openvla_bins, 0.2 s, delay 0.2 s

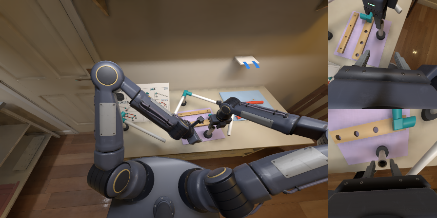R 321 117 705, 1 59 81, 100 -6 4, 42. L 184 143 622, 57 27 78, 36 76 -53, 72. Base. Camera 775, 0 -59 -81

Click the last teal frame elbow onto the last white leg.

137 115 136 128 113 107 114 92 124 126 126 125 144 168 128 128 128
